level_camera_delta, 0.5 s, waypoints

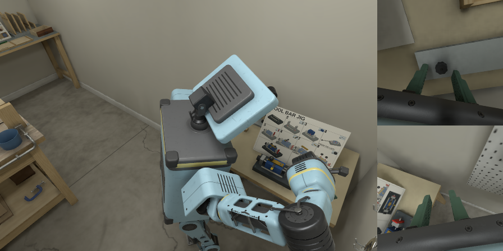R 497 801 463, 64 77 -5, -8 1 -100, 34. L 465 1072 1178, -1 100 0, -48 -1 88, 47. Base. Camera 1125, -3 69 73, 100 5 0

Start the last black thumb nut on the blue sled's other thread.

R500500500 L499527502500501499500 B500500500
